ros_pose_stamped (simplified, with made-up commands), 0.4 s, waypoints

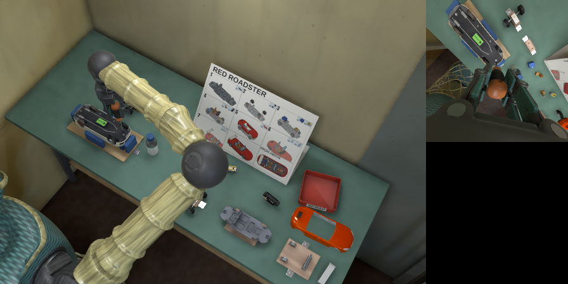R 615 7 1016, 1 -2 -100, 49 -87 2, 28. Camera -39 -687 2355, 45 22 -87, 47 -88 1
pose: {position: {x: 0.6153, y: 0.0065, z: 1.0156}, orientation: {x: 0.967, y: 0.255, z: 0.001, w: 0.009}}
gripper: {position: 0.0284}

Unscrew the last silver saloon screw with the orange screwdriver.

pose: {position: {x: 0.6151, y: 0.0082, z: 1.0087}, orientation: {x: 0.966, y: 0.258, z: 0.001, w: 0.009}}
gripper: {position: 0.0193}
